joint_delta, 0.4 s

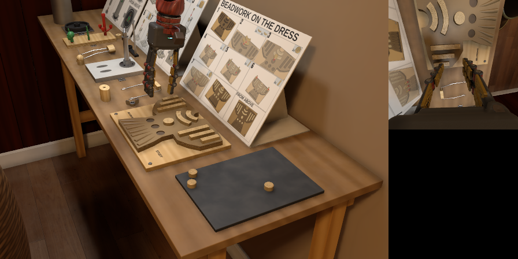R joints -6 33 48 43 5 64 -65, 704 95 73, -15 6 -99, -92 35 17, 53. Torso joints 260. Camera -22 -696 579, 63 58 -52, 67 -74 0

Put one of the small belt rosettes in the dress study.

R514486505512498499487476
